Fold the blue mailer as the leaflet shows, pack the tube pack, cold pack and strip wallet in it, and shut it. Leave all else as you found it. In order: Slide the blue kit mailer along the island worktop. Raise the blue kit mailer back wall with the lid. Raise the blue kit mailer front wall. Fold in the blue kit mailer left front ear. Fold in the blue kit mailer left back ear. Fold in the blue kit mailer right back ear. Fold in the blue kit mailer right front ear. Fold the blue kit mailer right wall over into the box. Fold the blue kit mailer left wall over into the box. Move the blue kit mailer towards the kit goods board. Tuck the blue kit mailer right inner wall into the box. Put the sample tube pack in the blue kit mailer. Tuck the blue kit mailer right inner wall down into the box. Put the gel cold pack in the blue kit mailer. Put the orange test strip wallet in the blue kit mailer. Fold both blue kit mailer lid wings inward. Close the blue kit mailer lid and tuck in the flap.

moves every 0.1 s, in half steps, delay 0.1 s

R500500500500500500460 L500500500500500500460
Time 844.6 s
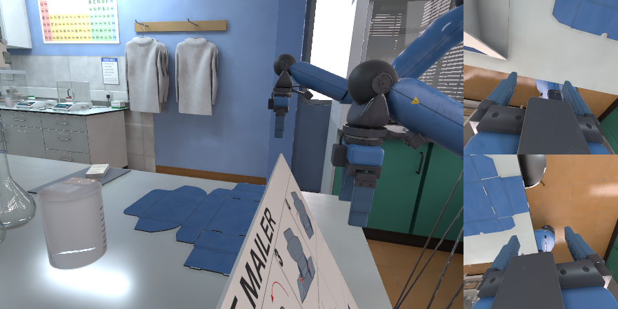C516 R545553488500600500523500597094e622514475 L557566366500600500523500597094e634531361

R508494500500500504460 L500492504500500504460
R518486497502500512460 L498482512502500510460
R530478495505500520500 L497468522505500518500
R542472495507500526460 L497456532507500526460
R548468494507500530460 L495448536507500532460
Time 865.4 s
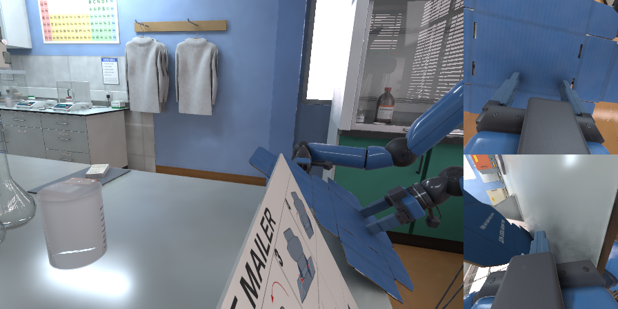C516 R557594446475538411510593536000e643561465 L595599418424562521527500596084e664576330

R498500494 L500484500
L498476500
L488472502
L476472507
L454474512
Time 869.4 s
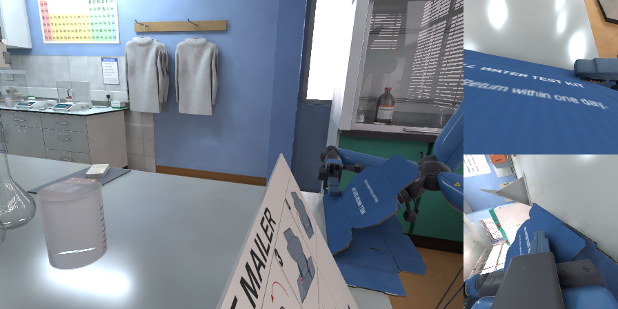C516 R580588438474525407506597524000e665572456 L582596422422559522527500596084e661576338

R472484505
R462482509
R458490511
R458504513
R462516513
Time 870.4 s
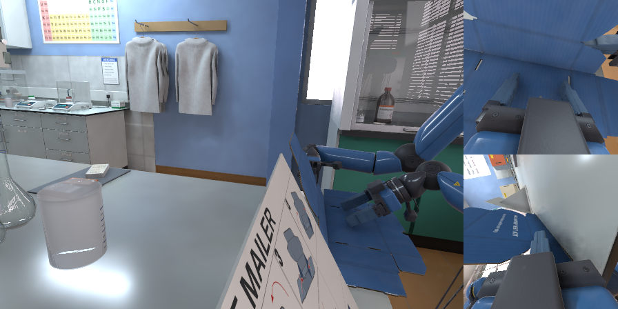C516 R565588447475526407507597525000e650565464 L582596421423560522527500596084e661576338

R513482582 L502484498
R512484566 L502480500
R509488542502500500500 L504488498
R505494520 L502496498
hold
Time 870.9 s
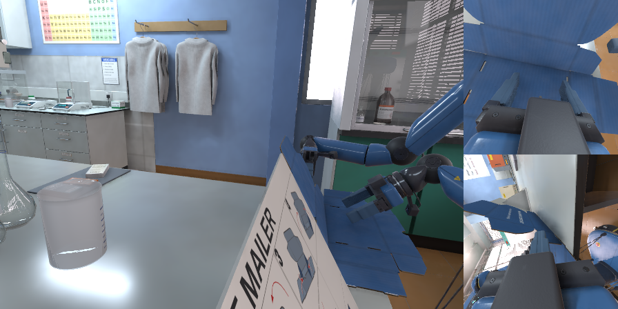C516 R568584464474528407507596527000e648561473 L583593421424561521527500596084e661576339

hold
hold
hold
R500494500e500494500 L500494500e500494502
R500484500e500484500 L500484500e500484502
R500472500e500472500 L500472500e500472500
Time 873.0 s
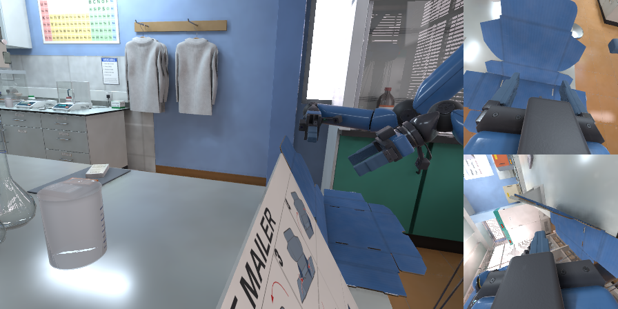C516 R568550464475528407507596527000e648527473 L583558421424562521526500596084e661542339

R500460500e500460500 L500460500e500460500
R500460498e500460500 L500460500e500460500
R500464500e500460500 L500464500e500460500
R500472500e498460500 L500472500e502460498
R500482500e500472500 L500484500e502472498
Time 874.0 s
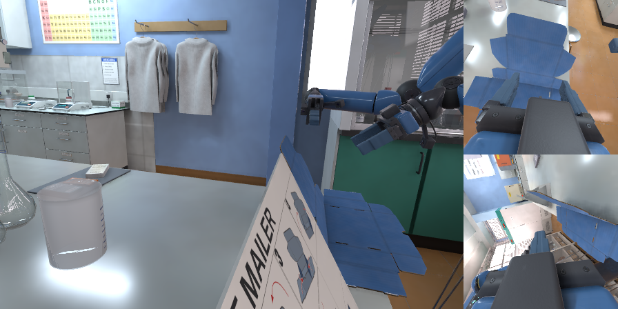C516 R567538464475528407507596527000e648514473 L583547421424562521526500596084e661530339

R508512490508500498500 L512508492504500498460
R515526479516500495500 L523524483510500494460
R527546463528502491500 L537546473516502489460
R536562449540502489500 L549562460520504487500
R540572441546502488500 L558570454524504485460
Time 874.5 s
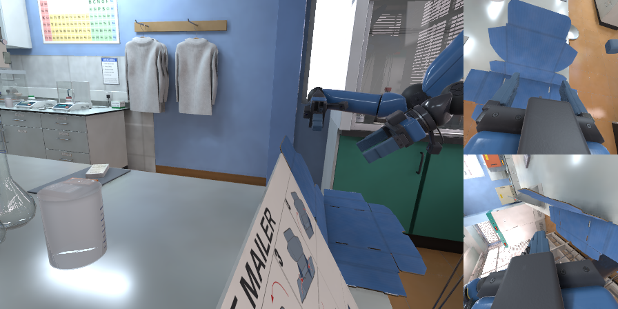C516 R572546458476544413512590542000e655521465 L588554417428564527527490596072e666529327

R542574441548502488500 L560570454525504483460
R542576443546502486500 L559572456523506483460
R538576445546502486500 L559574458523506483460
R534576443548500486500 L559574458523504483464
R530574439548500486500 L559572458525504483500
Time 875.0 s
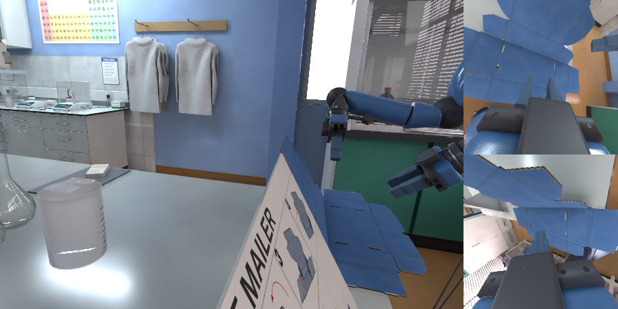C516 R582567442483579442523561576000e669527450 L605574404440567544527465590014e678521307

R518574433548500486500 L559574456525504483500
R508574432546500488500 L555576458522504485500
R502578446536500491500 L539584471516504489500
R499580464524500493500 L521592483510502494500
R497564484512500498500 L502582498
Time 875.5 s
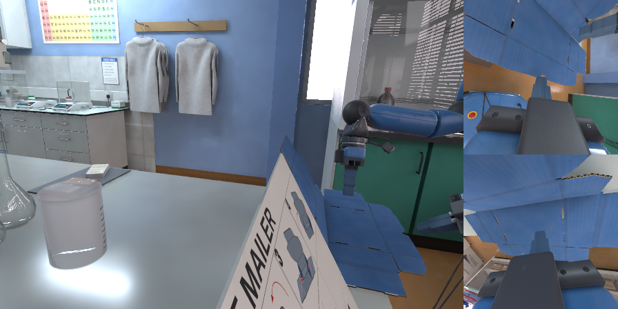C516 R586588425494597477528524593000e668527443 L617596394450564558524445580000e686518304

R500544496 L488562506
R500526502 L478534509
R500516502 L472510507
R502514500 L476498507502502498500
R502514498 L486496504502502498500
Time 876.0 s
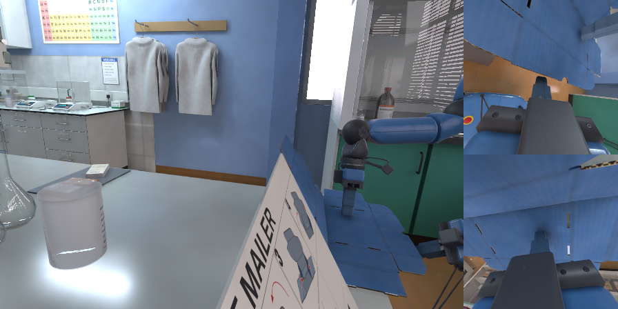C516 R585598424494598480528521594000e667527442 L613608395450564559523445580000e685522314

R502520498
R502522498 L496500500
R502524500
hold
hold
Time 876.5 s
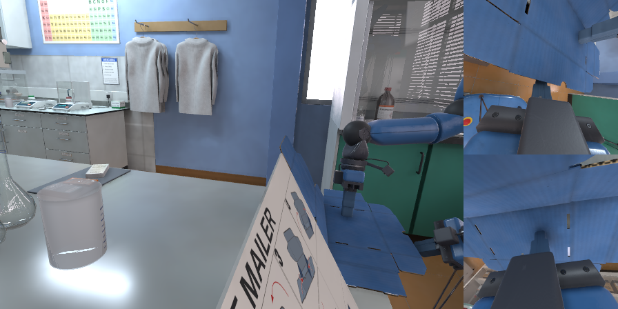C516 R585598424493598480528521594000e667527442 L612607396451563560524444579000e685522315

hold
hold
L494500500
hold
hold
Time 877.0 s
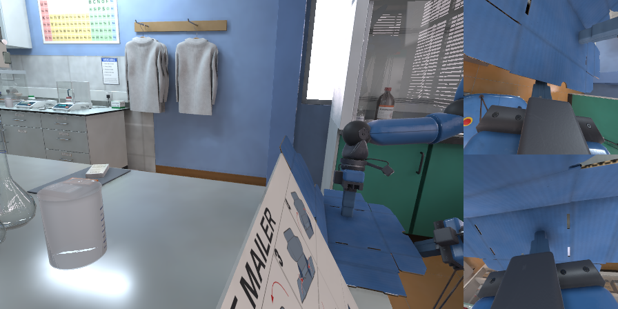C516 R585598424493598480528521594000e667527442 L612607395451563560524444579000e685522315

hold
L494490500498500500500
L494476500496500502500
L496468500494500502500
L492462502492498504500
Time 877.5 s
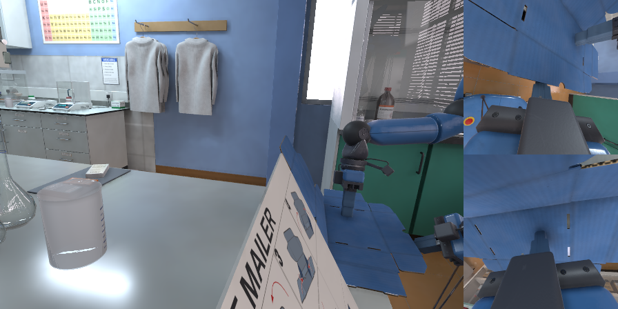C516 R585598424493598480528521594000e667527442 L611604395450564558524446580000e686522314

L486460502490498506500
L480460505490498506500
L474464507490498506500
L470466509490498506500
R502524498500500498500 L464472511490500506500
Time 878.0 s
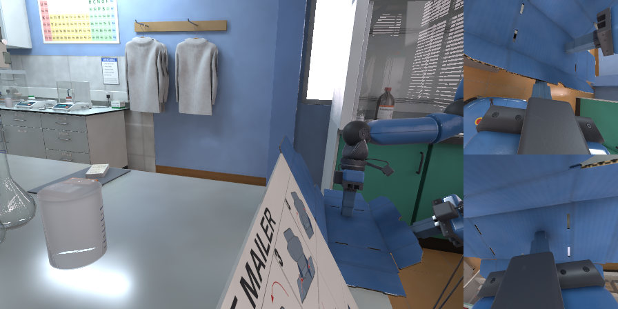C516 R585598424493598480528521594000e667527442 L607593396445567550525456586000e685521310

L460476513490500508500
L457484516490498508500
L455490520490498506500
L461494527494500504500
L465498531
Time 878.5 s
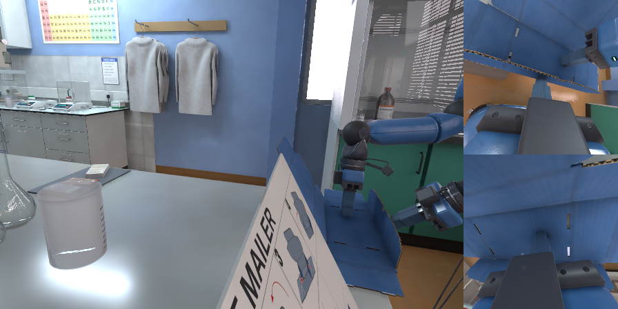C516 R585598424493598481529520594000e666527442 L599589399441568543526465590000e681523314

L467508531
L467514529
L469518521
L473518515
L482512509
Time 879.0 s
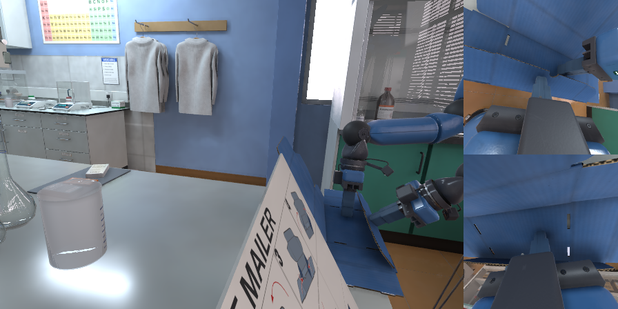C516 R585598424493598481529520594000e666527442 L592592405440568543526466590000e676526322

hold
L494506506
L498502504
L510492500
L524484493
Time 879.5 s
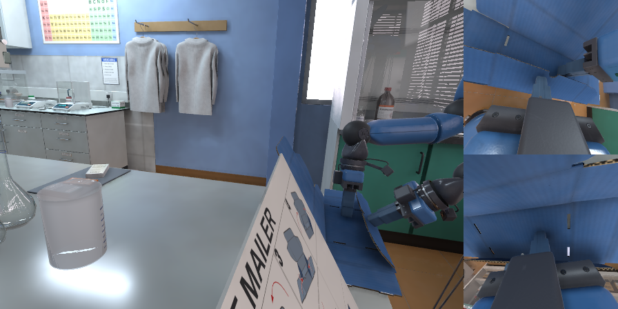C516 R585598424493598481529520594000e666527442 L592591405440568543526466590000e676526321

L529490481
L527500469
R504524500 L531506469504502498500
L535512477508502494500
L533514485510500492500
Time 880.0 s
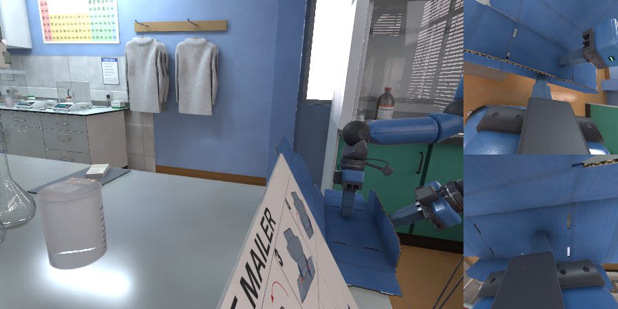C516 R585598424493598480529521594000e666527442 L602590398442567546527463589000e682522313

L526514491510500494500
L514510498
hold
hold
hold
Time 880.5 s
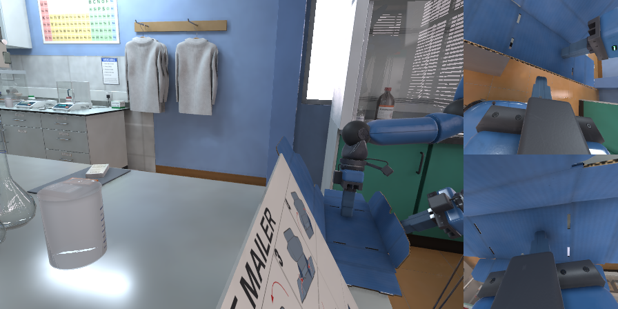C516 R585598424493598480529521594000e666527442 L606591397444567549526458587000e684521310

L496502500
L496502496500502498500
L493498482496504494500
L491496466490504490500
L488494452486508486500
L486490442483510483500
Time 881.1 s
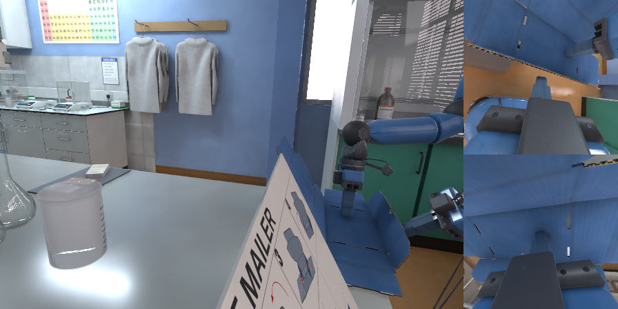C516 R585598424493598480529521594000e666527442 L605591391449572547526461588000e688521312

L486490436481512481500
L484498429479514475500
L477504425479514469500
L470508433481512467500
L462510447485510471500
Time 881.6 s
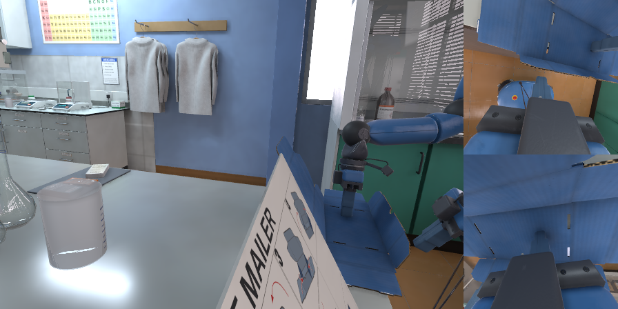C516 R585598424493598480529521594000e666527442 L600589371475590537529471591000e691524334

L451508480489506480500
L444502508
L445494524494502496500
L447488530494502496500
L455492540492502494500
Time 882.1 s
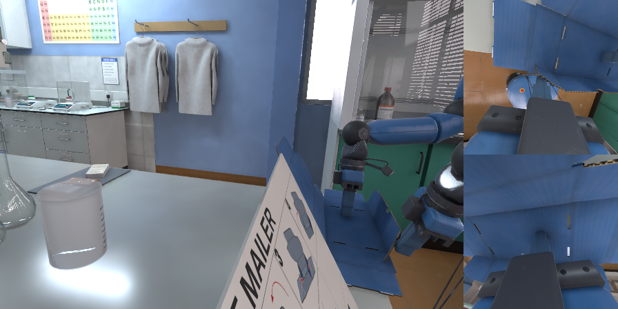C516 R585598424493598480529521594000e666527442 L587589372485594531530474592000e673529338

L464498549492502494500
L476508555492502492500
L486514557490502492500
L500520556490502492500
L514522552492500494500
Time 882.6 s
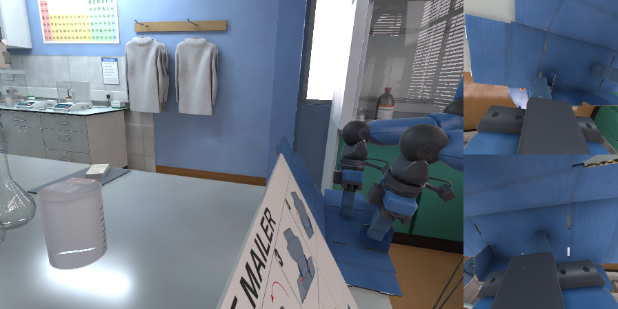C516 R585598424494598480528521594000e666527442 L582591387492597523531481593000e659530341

L531524539494500496500
L541528529
L529516515
L514508506
L498500500
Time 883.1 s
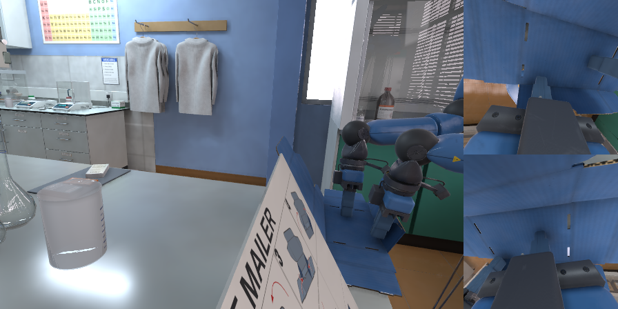C516 R585598424493598480528521594000e666527442 L590595393493598520530483594000e661530340

L484494493
L467486481
L457478469502500500500
L464476455504500502500
L480478447504500502500
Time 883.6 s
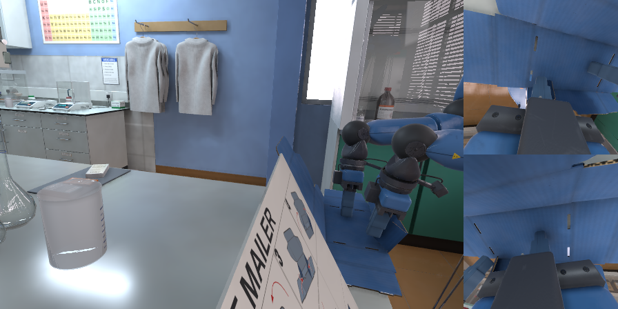C516 R585598424494598480528521594000e666527442 L583591388492597521530482594000e659530341

L494484450
L499490458
L487498472500498504500
L467504483502496512500
L439508484509494524500
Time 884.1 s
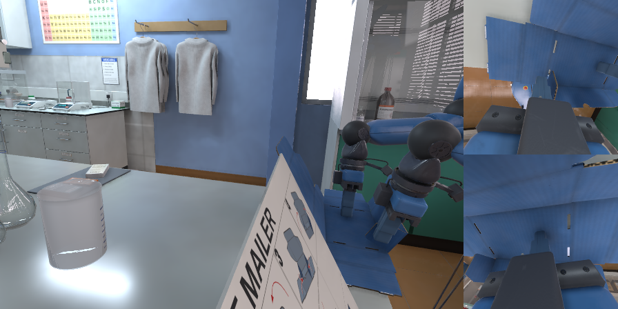C516 R585598424493598480528521594000e666527442 L580587377487596524530481593000e663530340

L415510479511492536500
L401512475513492542500
L395510478513492542500
L394510488511492534500
L394510502507494526500
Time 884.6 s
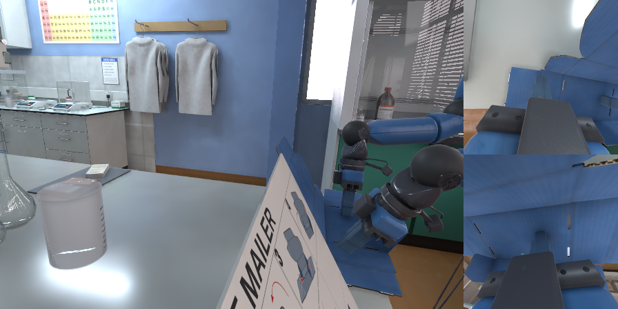C516 R585598424493598480528521594000e666527442 L557590372457584533530479593000e661530340

L397508520
L405506537506498502500
L440504556524500491500
L482504565537502483500
L519500541529502485500
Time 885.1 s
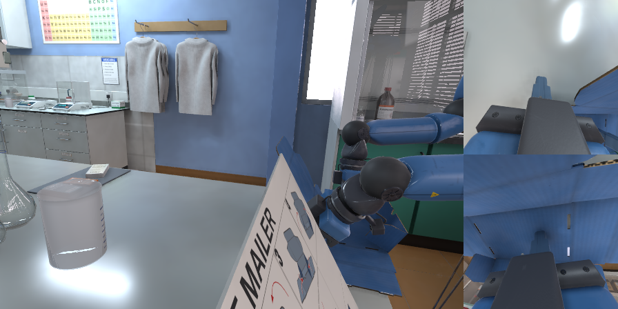C516 R585598424494598480528521594000e666527442 L536591381453577543529468590000e641527344

L544498510516502491500
L554494492
L551490484498502500500
L554492490488510500500
L556494502480518503500
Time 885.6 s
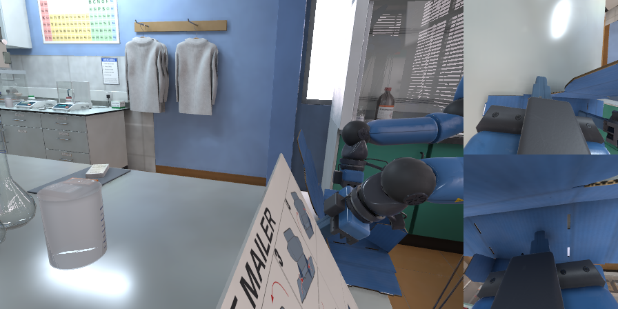C516 R585598424493598480528521594000e666527442 L548588382458575550529459586000e649529342

L553496516474528509500
L549500526468534511500
L543506533464540511500
L535512537462546511500
L527518539462548509500
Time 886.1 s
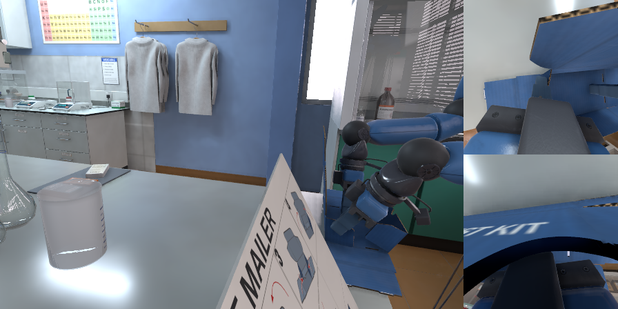C516 R585598424493598480528521594000e666527442 L562587387464584539558487581000e659530341

L520520543464548509500
L506522548468548509500
L494524550472548511500
L483524543478540511500
L479522531486530506500
